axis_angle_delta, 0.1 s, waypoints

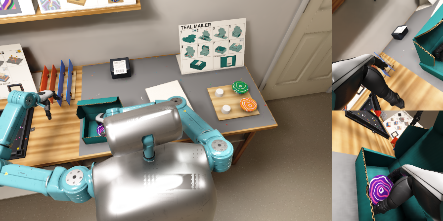R 480 191 834, -1 0 -100, 79 61 0, 87, tips 16 -4 125, 21 98 125, 5 97 125. L 559 407 979, 0 0 -100, -96 27 0, 96, tips 15 12 123, 21 -104 125, 4 -106 125. Base. Camera -205 12 1887, 56 -12 -82, -22 -98 0

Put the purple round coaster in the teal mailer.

right position: 0.0 0.0 -0.6; rotation: 0.34 -0.89 -0.30 0.1; gripper: 7.2; thumb: 0.1 4.3 -0.2; index: -0.1 -3.0 0.1; middle: 0.1 -1.5 -0.1
left position: 0.0 0.1 0.0; thumb: 0.0 0.0 0.1; index: 0.0 -0.1 0.0; middle: 0.0 0.0 0.0
base: 0.0 0.1 0.0
